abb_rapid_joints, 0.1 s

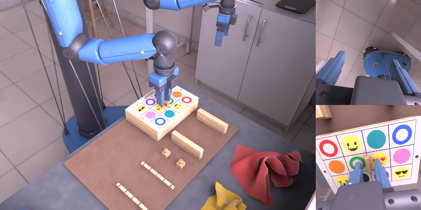R joints -8 -2 112 0 -109 25, 411 -169 840, 0 0 -100, -29 -96 0, 26. L joints 12 10 100 0 -110 -12, 481 300 855, 0 0 -100, 0 -100 0, 94. Torso joints 693. Base. Camera 702 -821 1490, -31 65 -69, 90 43 0
T_ROB_R: MoveAbsJ [-8.1,-2.4,111.7,0.0,-109.2,24.7], vmax, fine, tool0;
T_ROB_R: g_MoveTo 26.2;
T_ROB_L: MoveAbsJ [11.9,9.8,100.0,0.0,-109.8,-11.9], vmax, fine, tool0;
T_ROB_L: g_MoveTo 94.0;
Set_torso [693.0];
Set_base [0.0,0.0,0.0];

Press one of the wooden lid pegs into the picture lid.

T_ROB_R: MoveAbsJ [-6.9,-1.6,112.7,0.0,-111.1,19.7], vmax, fine, tool0;
Set_base [0.0,-0.1,0.0];
